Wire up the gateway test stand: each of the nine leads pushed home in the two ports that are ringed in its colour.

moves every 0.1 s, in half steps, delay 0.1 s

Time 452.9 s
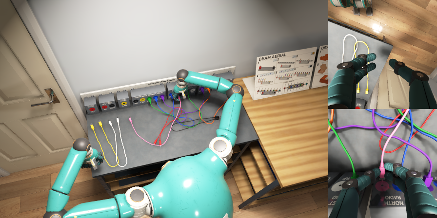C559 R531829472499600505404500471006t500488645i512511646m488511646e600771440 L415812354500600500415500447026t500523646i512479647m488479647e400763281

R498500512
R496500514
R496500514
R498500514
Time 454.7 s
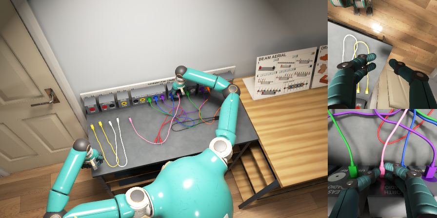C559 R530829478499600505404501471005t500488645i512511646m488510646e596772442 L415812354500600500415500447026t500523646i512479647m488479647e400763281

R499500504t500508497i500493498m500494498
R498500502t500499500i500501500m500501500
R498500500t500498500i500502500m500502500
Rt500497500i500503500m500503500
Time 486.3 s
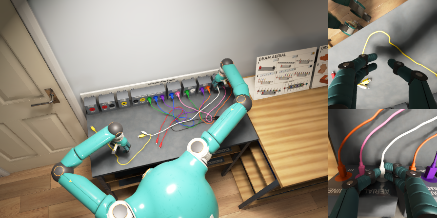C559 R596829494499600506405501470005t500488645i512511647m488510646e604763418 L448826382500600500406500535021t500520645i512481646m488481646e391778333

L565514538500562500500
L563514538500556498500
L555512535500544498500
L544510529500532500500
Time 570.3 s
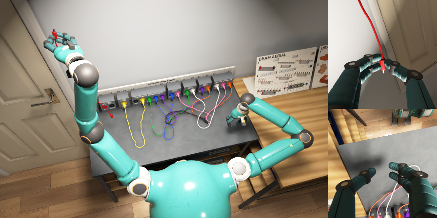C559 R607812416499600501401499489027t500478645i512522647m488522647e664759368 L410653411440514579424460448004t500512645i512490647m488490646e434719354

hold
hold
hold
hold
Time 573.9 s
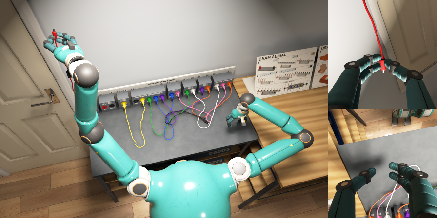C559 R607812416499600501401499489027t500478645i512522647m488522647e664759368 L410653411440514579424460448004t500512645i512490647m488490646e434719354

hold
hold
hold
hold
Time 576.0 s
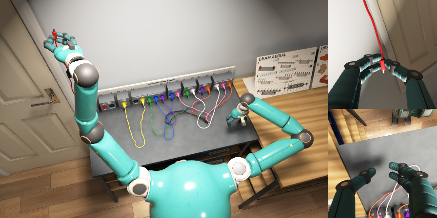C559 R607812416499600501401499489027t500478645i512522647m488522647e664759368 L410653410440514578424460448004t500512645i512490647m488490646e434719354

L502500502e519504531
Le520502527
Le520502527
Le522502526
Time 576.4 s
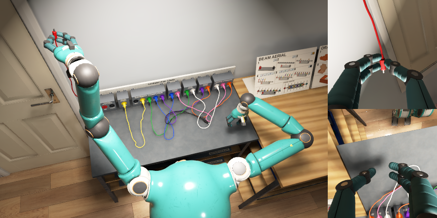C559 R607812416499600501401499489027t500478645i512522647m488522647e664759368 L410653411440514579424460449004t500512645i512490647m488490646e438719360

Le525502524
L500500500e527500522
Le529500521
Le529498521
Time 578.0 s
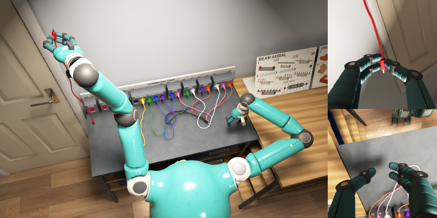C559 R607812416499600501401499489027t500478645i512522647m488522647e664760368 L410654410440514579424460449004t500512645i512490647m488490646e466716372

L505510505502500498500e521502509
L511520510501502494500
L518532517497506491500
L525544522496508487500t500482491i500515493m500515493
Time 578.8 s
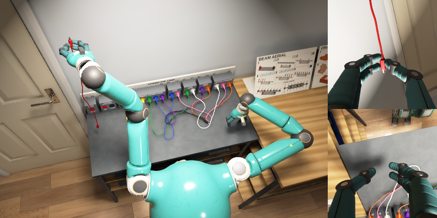C559 R607812416499600500401499489027t500478645i512522647m488522647e664760368 L419670418450528582414471458005t500512645i512490647m488490646e476721379

L543598511477508476500t500480489i500517492m500517492e534530528
L535602493475506480500t500480490e548524518
L528602476470504483500e558516505
L523598459468500487500e559506495
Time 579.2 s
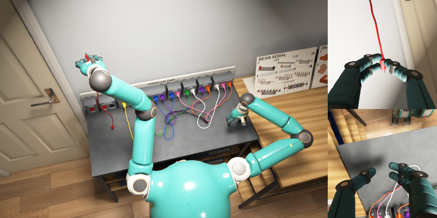C559 R607812416499600500401499489027t500478645i512522647m488522647e664760368 L428693418461549578408479467004t500512645i512490647m488490646e485728384

L513594445465498489500e557500487
L505594442465500489500e552494480
L498596445463500490500e551492473
L492596448463498490500e545492473
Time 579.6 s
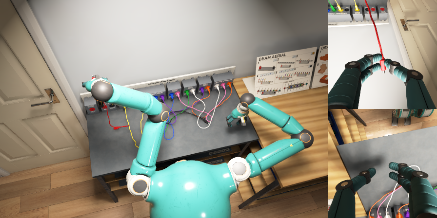C559 R607812416499600501401499489027t500478645i512522647m488522647e664759368 L431714407467570564406480473004t500512645i512491646m488490646e498729382

L487600453461498490500e532494479
L482600457463498488500e515504496
L478602460465500489500e500514514
L473604467469500489500e504502499
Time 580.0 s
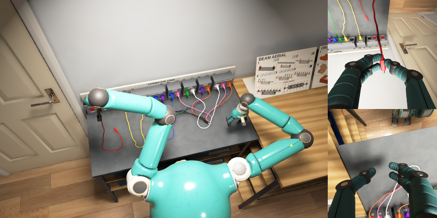C559 R607812416499600501401499489027t500478645i512522647m488522647e664759368 L428736396473586542404481478004t500512645i512491646m488490646e505728378

L469606475471500489500e508482477
L470604485476502488500e497478479
L467604501478502486500e478488501
L463606519478502486500e462506524
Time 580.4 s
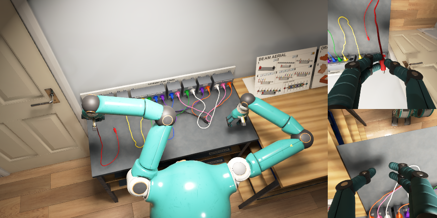C559 R607812416499600501401499489027t500478645i512522647m488522647e664760368 L422760391482595525402486483004t500512645i512491646m488490646e505726376

L462604535478502486500e449524545
L462596549480502487500t500482491i500514493m500515493e439536555
L463590559484502487500t500485493i500512495m500513495
L464586565486502488500t500483492i500514494m500514494
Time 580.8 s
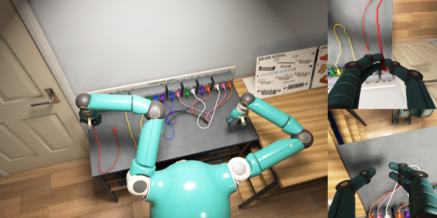C559 R607812416499600501401499489027t500478645i512522647m488522647e664760368 L414782399493599509401494486004t500512645i512491646m488490646e494730384

L465586567487502490500t500481491i500515493m500516493
L465584569491502493500t500480490i500516492m500517492
L465584569
L467584570500502500500e455550527
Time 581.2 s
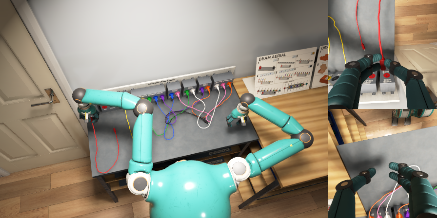C559 R607812416499600501401499489027t500478645i512522647m488522647e664759368 L406801413500600500401500488004t500512645i512491646m488490647e481742395

L469582568502502500500
L471578566
L476570561502502500500
L482558554
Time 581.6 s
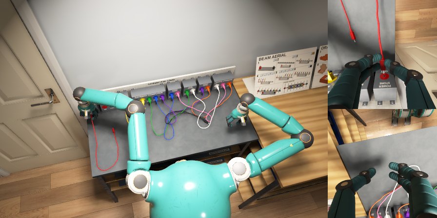C559 R607812416499600501401499489027t500478645i512522647m488522647e664759368 L400819428501600500401501489004t500512645i512491646m488490647e470754401

L487546543
L493536531t500482491i500514493m500515493
L495524521t500486494i500511495m500512495
L496514514
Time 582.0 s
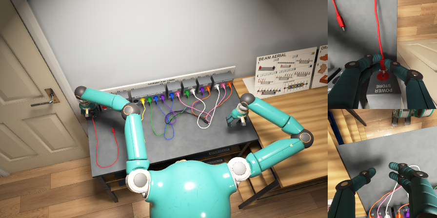C559 R607812416499600501401499489027t500478645i512522647m488522647e664759368 L397828436500600500401500490004t500512645i512491646m488490647e464763403

hold
hold
hold
hold
L502504500
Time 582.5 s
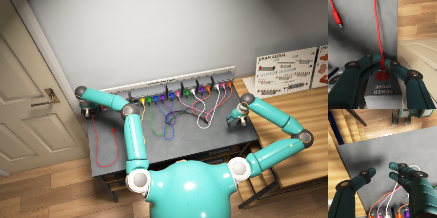C559 R607812416499600501401499489027t500478645i512522647m488522647e664759368 L397829437500600501401500490004t500512645i512491646m488490647e463764403

L504508501500502500500
L504510501500504500500
L504510501
hold
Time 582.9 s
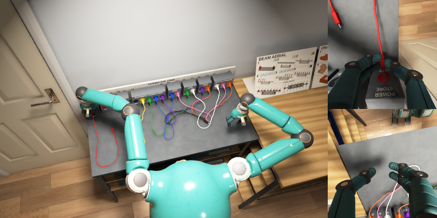C559 R607812416499600501401499489027t500478645i512522647m488522647e664759368 L397831438500600501400500492004t500512645i512491646m488490647e464765403

hold
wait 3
L500498500
hold
hold
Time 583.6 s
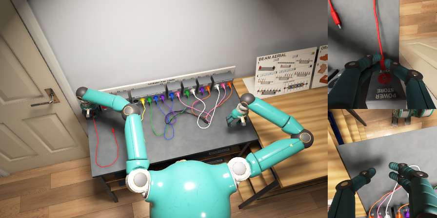C559 R607812416499600501401499489027t500478645i512522647m488522647e664759368 L398831438500600501400500492004t500512645i512491646m488490647e464765403

hold
L497500504
L497500508498502500500
L496502510
L498500512
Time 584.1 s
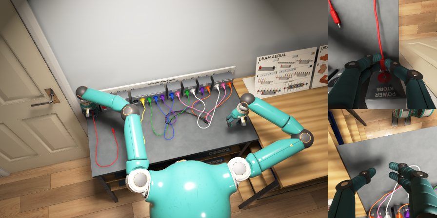C559 R607812416499600501401499489027t500478645i512522647m488522647e664759368 L397831438500600500400500492004t500512645i512491646m488490647e463766403

L498500512
L498500512
L496500512
L496500512
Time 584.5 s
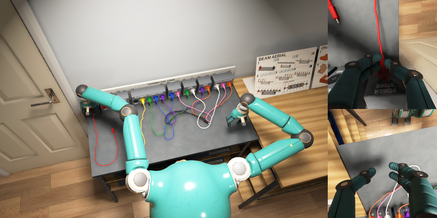C559 R607812416499600501401499489027t500478645i512522647m488522647e664759368 L397832441500600500400500492004t500512645i512491646m488490647e461767403

L498500512
L498500512t500484492i500513494m500514494
L498500512t500482491i500515493m500515493
Lt500480490i500516492m500517492
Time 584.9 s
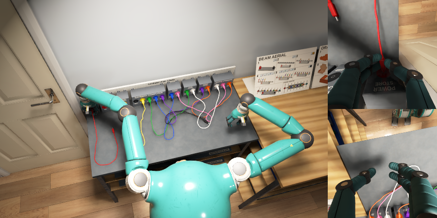C559 R607812416499600501401499489027t500478645i512522647m488522647e664759368 L396831442501600499400501492004t500512645i512491646m488490647e459768403

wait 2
L498500514t500473484i500522488m500523488
L497498518t500472482i500524487m500525487
L497498518t500472482
hold
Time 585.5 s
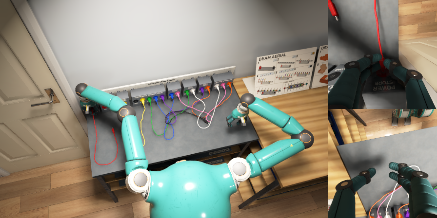C559 R607812416499600501401499489027t500478645i512522647m488522647e664759368 L396831442501600499400501492003t500511644i512491646m488490647e458768403

hold
L499500520
L498500524
hold
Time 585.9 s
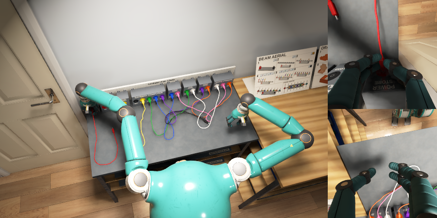C559 R607812416499600501401499489027t500478645i512522647m488522647e664759368 L396831443501600498400501492003t500510644i512491646m488489647e457769403

hold
L500500516
hold
Lt500473483
L499500508t500480489i500517491m500519490
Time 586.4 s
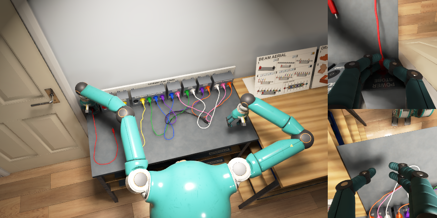C559 R607812416499600501401499489027t500478645i512522647m488522647e664759368 L396831444501600498400501492003t500510644i512490646m488489647e457769403

L500500500t500495497i500504497m500505496
Lt500507501i500494500m500495499
Lt500508502i500493501m500494500
L500502500504492499500t500508502i500492501m500494500
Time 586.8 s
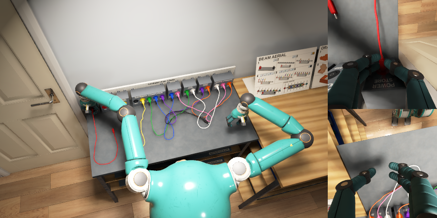C559 R607812416499600501401499489027t500478645i512522647m488522647e664759368 L396831443500600500400500492009t500513644i512488646m488486646e458768403

L498504498509484495500t500504501i500494501m500497500
Lt500501500i500498500m500499500
L500500500504496499500i500501500
hold
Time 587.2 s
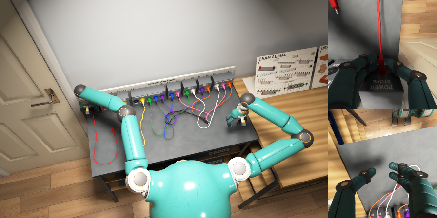C559 R607812416499600501401499489027t500478645i512522647m488522647e664759368 L396832443502600504401503485019t500519645i512482647m488483647e458768403

L500500500500500500500t500495500i500505500m500505500
Li500505500
Lt500495500i500505500m500505500
Lt500495500i500505500m500502500
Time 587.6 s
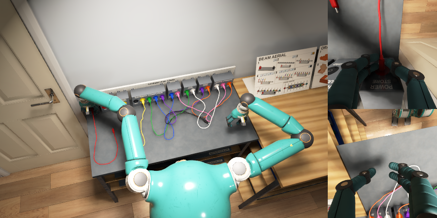C559 R607812416499600501401499489027t500478645i512522647m488522647e664759368 L396832443502600504401503485012t500514645i512486647m488486647e458768403

Lt500495500i500506500m500500499
Lt500497499i500504499m500504499
Lt500488494i500510495m500511496
Lt500480489i500517492m500518493
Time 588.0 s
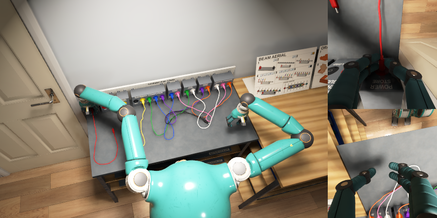C559 R607812416499600501401499489027t500478645i512522647m488522647e664759368 L396832443502600504401503485008t500512646i512488648m488486647e458768403

Lt500477487i500519490m500520491
Lt500477487i500520491m500521491
Lt500479489i500518492m500518492
Lt500482491i500515493m500516493
L498500502
L495500507
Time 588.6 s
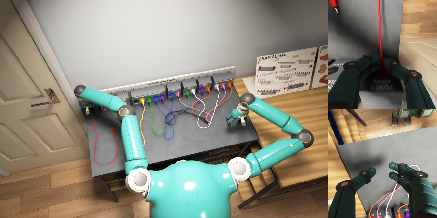C559 R607812416499600501401499489027t500478645i512522647m488522647e664759368 L396832443502600504401503485005t500511645i512489646m488488646e458768403

L492500511t500481490i500516493m500517493
L492500513t500479489i500518492m500519492
L492500515t500477486i500520490m500521490
Lt500476486i500521490m500523490
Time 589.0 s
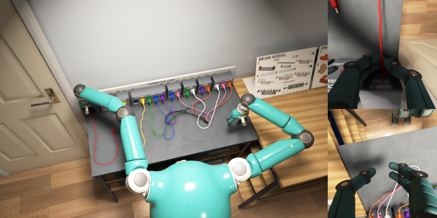C559 R607812416499600501401499489027t500478645i512522647m488522647e664759368 L395832443503600503401504485005t500510645i512489647m488487647e457768402

hold
hold
L497502508t500479488i500519491m500520491
L497500504t500491495i500509496m500511495
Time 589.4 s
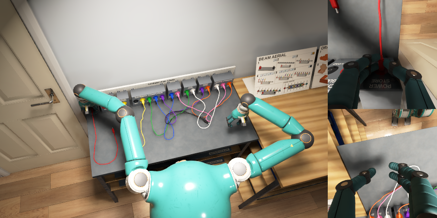C559 R607812416499600501401499489027t500478645i512522647m488522647e664759368 L395832443503600503401504485004t500509644i512489647m488487647e456769402

L498500502t500505500i500497499m500499499
L498500500t500510501i500493500m500495500
Lt500510501i500493500m500494500
L500498500i500494501
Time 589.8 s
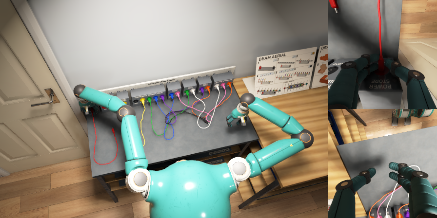C559 R607812416499600501401499489027t500478645i512522647m488522647e664759368 L395832443502600504401503485015t500516645i512484646m488484647e458768403

L503490496t500502501i500498501m500498500
L504480490
L509464479t500499500i500501500m500501500
L517450468e535460495
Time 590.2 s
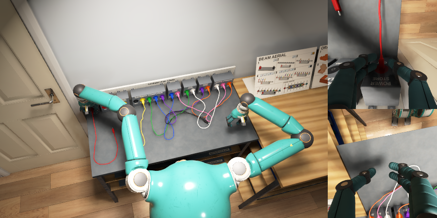C559 R607812416499600501401499489027t500478645i512522647m488522647e664759368 L396829442502600504401503485022t500520646i512481647m488481647e459766403

L541442458500496500500e559448495
L566448452500490500500e584450495
L584466452498488500500e601462489
L593482460498488500500
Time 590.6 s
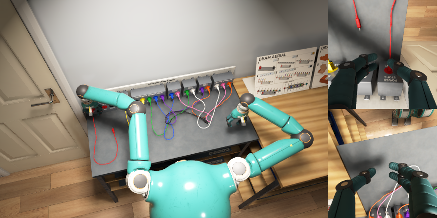C559 R607812416499600501401499489027t500478645i512522647m488522647e664760368 L406817433502600505402503480021t500519645i512481647m488482647e472757402

L586500467498490500500
L568498476498492500500
L547502485
L530502490500498500500
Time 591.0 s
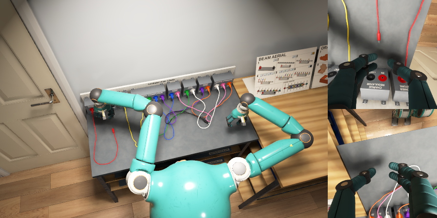C559 R607812416499600501401499489027t500478645i512522647m488522647e664760368 L423816426501600505404502474021t500519645i512481647m488482647e492753399

L515502496500498500500
hold
hold
hold
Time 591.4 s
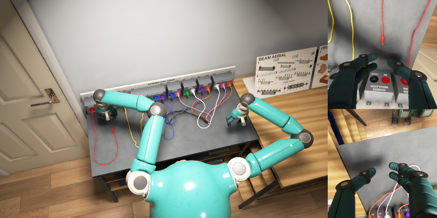C559 R607812416499600501401499489027t500478645i512522647m488522647e664760368 L426816425501600505404502473021t500519645i512481647m488482647e496754398

L501504494
L504510490
L506518485
L507524479498502498500
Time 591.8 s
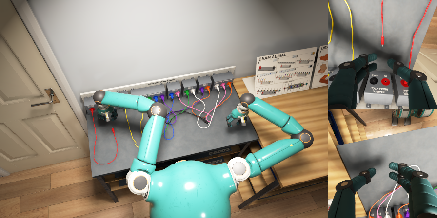C559 R607812416499600501401499489027t500478645i512522647m488522647e664760368 L426818424501600505404502473021t500519645i512481647m488482647e496754398

L508534477e506506501
L508546477e508510501
L505558481498502500500
L504568488
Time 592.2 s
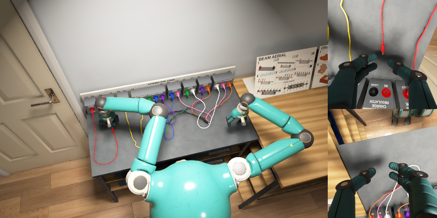C559 R607812416499600501401499489027t500478645i512522647m488522647e664759368 L428827419502600504403503474021t500519645i512481647m488482647e498755398

L501560496
L500556498
L500546500
L500538500
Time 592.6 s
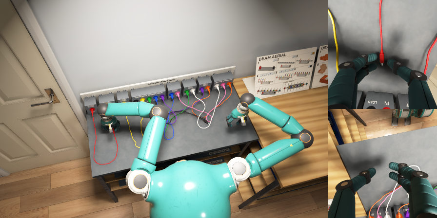C559 R607812416499600501401499489027t500478645i512522647m488522647e664759368 L428840418503600503403503475021t500519645i512481647m488482647e498763401

L500526500
L500518500
hold
hold
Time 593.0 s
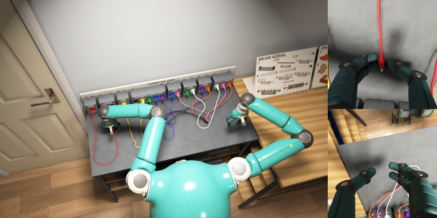C559 R607812416499600501401499489027t500478645i512522647m488522647e664759368 L428845418503600503403503475020t500519645i512481647m488482647e498767402

L500506500500502498500t500496500i500505500m500504500
L500508502i500506500m500505500
L502508502t500496500m500505500
Lt500496500i500506500m500505500
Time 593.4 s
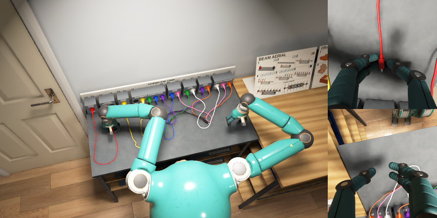C559 R607812416499600501401499489027t500478645i512522647m488522647e664759368 L428845418503600503403504475015t500517645i512485647m488485647e497767402

Lt500496500i500506500m500505500
Lt500496500i500506500m500506500
L500502500t500501500i500506499m500506499
L500494500t500496498i500504498m500504498
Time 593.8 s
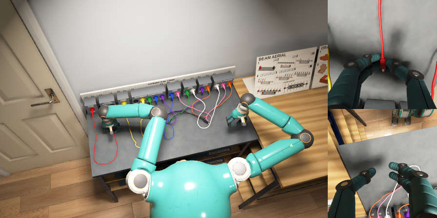C559 R607812416499600501401499489027t500478645i512522647m488522647e664759368 L429845418503600503403504476009t500515646i512488648m488490647e497767402

L498480500t500487495i500509496m500508496e501482496
L500466500t500480491i500512494m500512494e501476494
L500460500t500484493i500510495m500509495e505476493
L500460500i500511495m500511495e505478493
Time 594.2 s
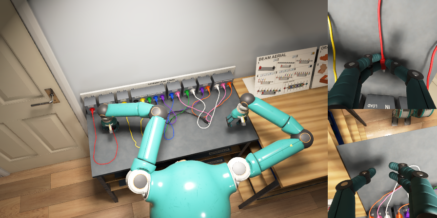C559 R607812416499600501401499489027t500478645i512522647m488522647e664760368 L429840418503600503403504475005t500513645i512490647m488491646e498764401

L500470500e501480494
L500482500e503490496
L500492500e502496498
hold
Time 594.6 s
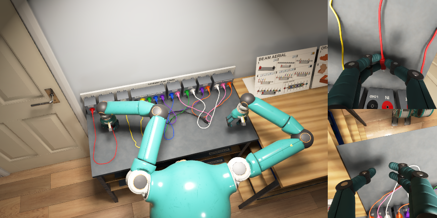C559 R607812416499600501401499489027t500478645i512522647m488522647e664759368 L429834418503600503403504476006t500513645i512490646m488491646e498760400

hold
hold
L498488502
L497474504500502500500
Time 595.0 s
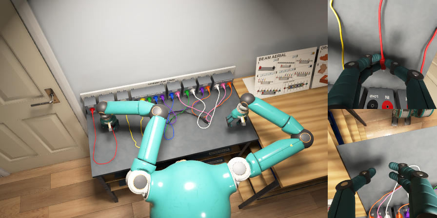C559 R607812416499600501401499489027t500478645i512522647m488522647e664759368 L429834418503600503403504476006t500513645i512490646m488491646e498760400

L497456508502504502500
L492440513502506502500
L481430531503510505500
L470440552505514505500
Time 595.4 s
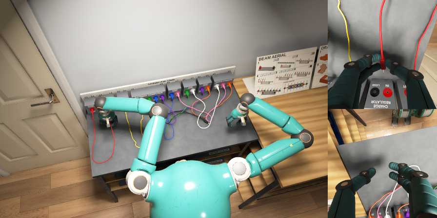C559 R607812416499600501401499489027t500478645i512522647m488522647e664759368 L427823421502600504402503479006t500513645i512490646m488491646e498756398

L463484569505514505500
L462530577505512505500e453524519
L469552570503510505500t500484493i500513495m500513495e459534518
L480550553t500482491i500515494m500514494
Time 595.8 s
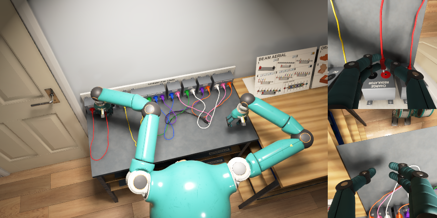C559 R607812416499600500401499489027t500478645i512522647m488522647e664759368 L419822435499600508401500489006t500513645i512490646m488491646e489756401

L487536534502502500500t500480490i500516493m500516493
L493524521t500482492i500515494m500514494
L496514510t500486494i500512495m500511495
hold
